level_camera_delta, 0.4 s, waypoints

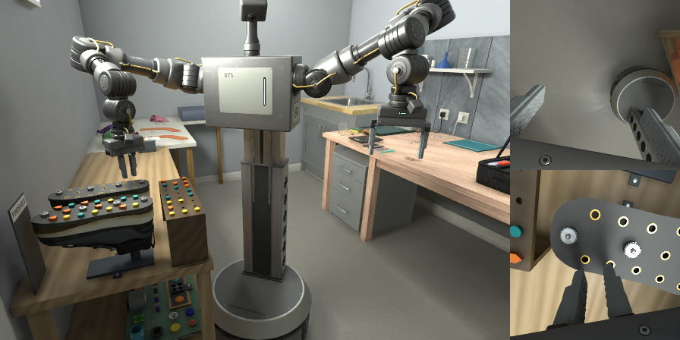R -421 355 953, 0 100 -1, -68 -1 -73, 20. L 373 242 792, 0 100 0, -95 0 33, 110. Base. Camera 569, 0 34 94, 100 1 0

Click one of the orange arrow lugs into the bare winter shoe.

R569515540501408500500 L500500500 B500500500
